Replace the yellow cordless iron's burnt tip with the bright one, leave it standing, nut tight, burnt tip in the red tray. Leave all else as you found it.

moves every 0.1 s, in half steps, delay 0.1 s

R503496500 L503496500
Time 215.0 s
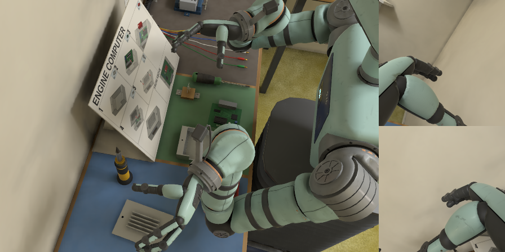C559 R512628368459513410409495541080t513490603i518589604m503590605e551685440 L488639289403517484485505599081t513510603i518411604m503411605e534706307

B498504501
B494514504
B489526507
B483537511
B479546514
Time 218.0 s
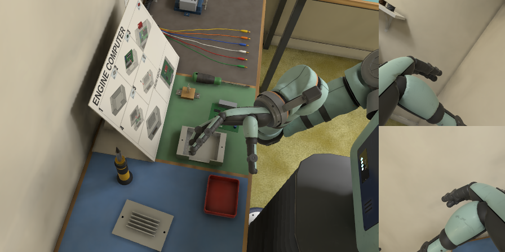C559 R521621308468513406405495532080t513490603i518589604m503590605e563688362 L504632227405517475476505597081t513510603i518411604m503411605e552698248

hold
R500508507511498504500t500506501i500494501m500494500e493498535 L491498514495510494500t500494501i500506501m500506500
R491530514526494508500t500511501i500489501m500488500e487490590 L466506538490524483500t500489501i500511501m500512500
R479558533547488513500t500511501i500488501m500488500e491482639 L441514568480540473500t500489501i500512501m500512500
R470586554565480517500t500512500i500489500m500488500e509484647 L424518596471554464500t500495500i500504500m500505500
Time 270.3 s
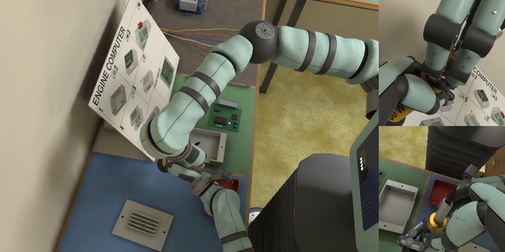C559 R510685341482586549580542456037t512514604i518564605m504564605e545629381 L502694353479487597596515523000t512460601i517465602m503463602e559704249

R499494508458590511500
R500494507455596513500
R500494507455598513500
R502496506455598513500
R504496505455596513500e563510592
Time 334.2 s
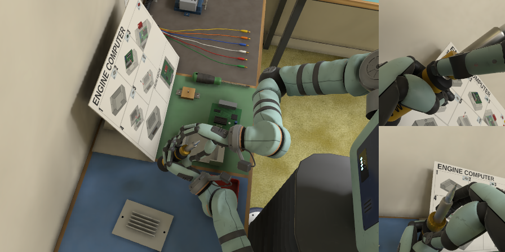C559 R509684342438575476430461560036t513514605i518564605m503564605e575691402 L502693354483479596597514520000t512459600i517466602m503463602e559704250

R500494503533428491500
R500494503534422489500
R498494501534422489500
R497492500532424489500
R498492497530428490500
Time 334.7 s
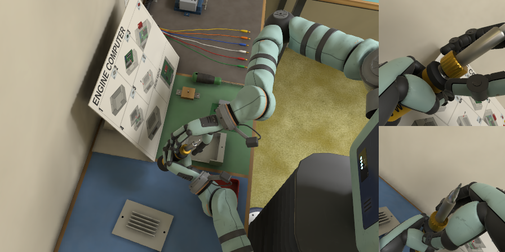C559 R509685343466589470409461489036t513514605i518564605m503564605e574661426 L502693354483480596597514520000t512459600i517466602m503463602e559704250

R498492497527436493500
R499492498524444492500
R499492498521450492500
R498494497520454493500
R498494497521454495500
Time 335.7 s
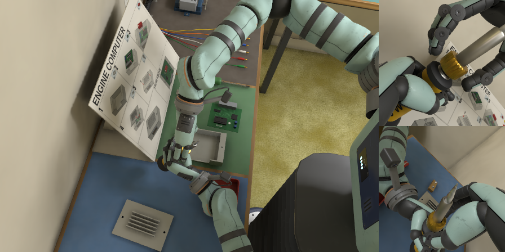C559 R509685343501600504480505402035t513515605i518563605m503563605e562632419 L502693354483480596597514521000t512459600i517466602m503463602e560704250

R504496489543402488500
R506496491544402489500t500501500i500499500m500497500
R508498491546402488500t500504500i500495500m500495500
R508500494543408488500
R508500497536424491500t500504500i500496500m500495500e484488415
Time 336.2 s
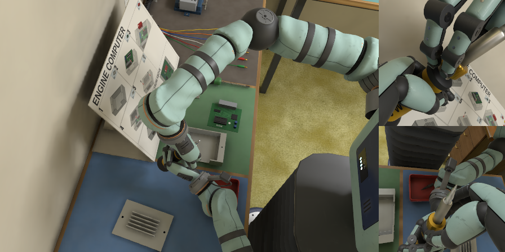C559 R509684342490590542567537435027t513519604i518559605m503559605e547629390 L502693354483479596597514521000t512459600i517466602m503463602e560704250

R506498498526444495500t500504500i500496500m500496500
R506498501516470498500t499502500i500499500m500499500
R504498502504494499500t500504499i500497499
R501498502492522503500t500509497i500494498m500498499
R500496503480546507500t501512497i499492498m500497499
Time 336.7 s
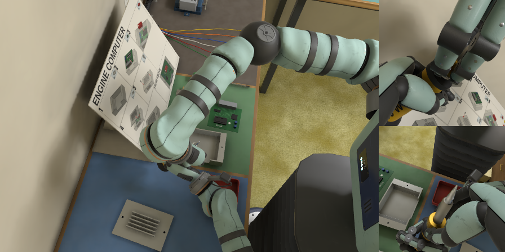C559 R509684342479584550584542465021t513522604i518556605m503556605e545627378 L502693354483479596597514520000t512459600i517466602m503463602e560704250

R500496503467570509500t500507498i499496499m500498499
R499496506461588511500t501507499i499495499m500497499
R499496508457596512500t501508498
R500496507455600513500t502510498i500493498e546518615
R502496509454602515500t502511497i500492498m501497499
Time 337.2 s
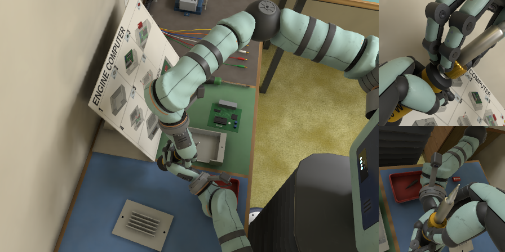C559 R509685342500596527529526408020t512523604i518555605m503555605e550630398 L502693354483479596597514520000t512459600i517466602m503463602e560704250

R503496508455600513500t502512497m501496499
R505496506457594512500e563498582
R504498505461586511500e556486563
R504498502467568509500
R506500501475550506500
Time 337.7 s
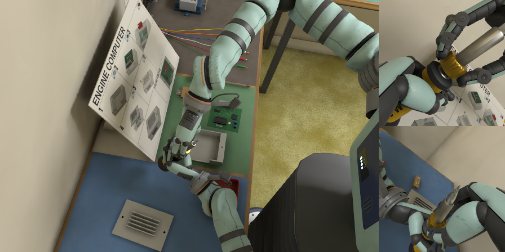C559 R509684343494599488444487418019t513523604i518555605m504555605e566630423 L502693354483480596597514520000t512459600i517466602m503463602e559704250

R504500499479544505500
R504500499480542507500
R506500498480546507500
R507500500478552507500
R506500501473560507500
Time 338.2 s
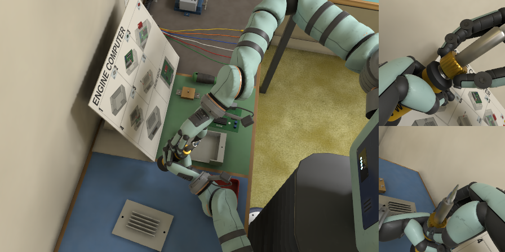C559 R509685343480594474417469454019t512523604i518555605m504555605e572637429 L502693354483480596597514520000t512459600i517466602m503463602e560704250

R504500499470568510500
R505500496468574511500
R505500496467576509500
R505500496467578509500t503511497
R506500495468576511500t503508498i499494498m500497499e488620407
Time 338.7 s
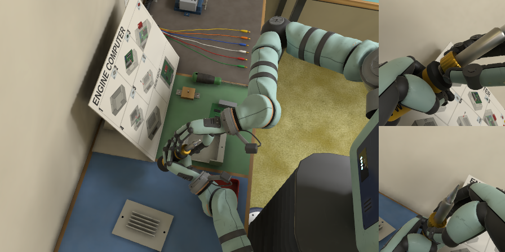C559 R509685343452582469412459525019t513523604i518555605m504555605e572664424 L502693354483480596597514521000t512459600i517466602m503463602e560704250

R506500495473566510500t501503500i500498500m500499500e506622394
R506498495479554508500t499500500i500501500m500501500e524620388
R505500496488532504500t499499500i500501500m500502500e523574423
R503500498497512500500t500498500i500502500m500502500
Rt500498500i500502500m500502500
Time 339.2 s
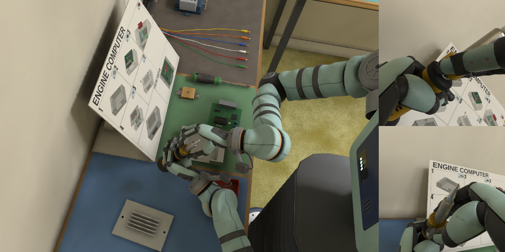C559 R509685342435573480438464569023t512522604i518557605m504557605e575693399 L502693354483479596597514520000t512459600i517466602m503463602e559704250

Rt500494500i500506500m500506500
Rt500494500i500507500m500506500
Ri499505500
hold
R502496499504488499500
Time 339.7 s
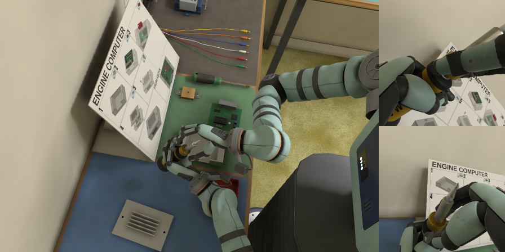C559 R509685342435574480438464569035t512516604i518564606m503564605e575694398 L502693354483479596597514520000t512459600i517466602m503463602e560704250

R503496500513468498500
R501494502524448495500e484408599
R500494503531432492500
R500494503534424489500
R498494501533422488500
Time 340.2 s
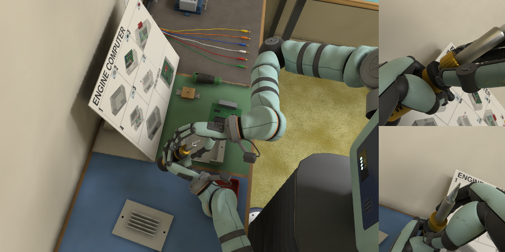C559 R509685342450581471414457528036t512515604i517564605m504564605e572676416 L502693354483480596597514520000t512459600i517466602m503463602e560704250

R499494498533422488500e508380558
R499494498532426489500
R499492498528432491500 Li497525481
R498492497525438494500
R498492497522446493500
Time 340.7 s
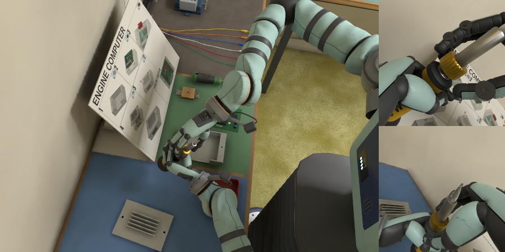C559 R510685342479594473416468455036t512515604i517564605m504564605e573647430 L502693354483480596597514520000t512459600i517465602m503463602e560704250

R499492498520454493500
R500492497520456493500
R499494496521454495500
R498496494525444494500
R500496493533428491500
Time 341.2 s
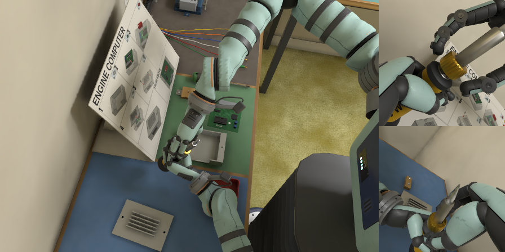C559 R509685343494599487445486418036t512515604i517564605m504564605e568629425 L502693354483479596597514520000t512459600i517465603m503463602e560704250

R503496490539414489500t501503500i500498500m500499500
R504496489540406487500t501507499i500495499m500498499 Lt514473480i497526479
R504496489543402488500t501503500i500498500m500499500
R506498491546400488500t500499500m500499500
R508498491546402488500t500503500i500496500m500496500
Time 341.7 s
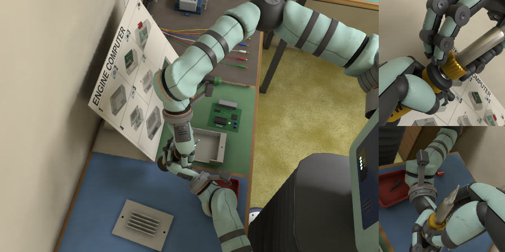C559 R509685342500597524527523406030t513519604i517561605m504563605e553630406 L502693354483480596597514521000t512459600i517466602m503463602e560704250

R508498494546404488500t500503500m500495500
R506498495540414490500i500495500m500495500 Lt514474482i497523482
R506498495532434493500t500498500i500496500m500496500
R507500500522458496500t500501500i500499500m500501500
R504500502510482497500t500506499i500497499m500500499
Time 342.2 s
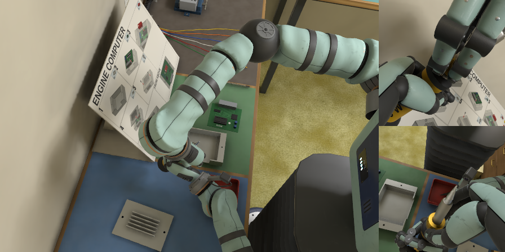C559 R509684341479585549583542464024t513519604i517556605m504557605e545627380 L502693354483479596597514521000t512458599i517468601m503463602e560704250

R501498502498508501500t501513497i500494498m500498499
R501496502486532505500t501514497i500492498m500496499
R501496504474558509500t501512497e508502554
R501496504464580512500i500491498m500497500
R500496507457594512500
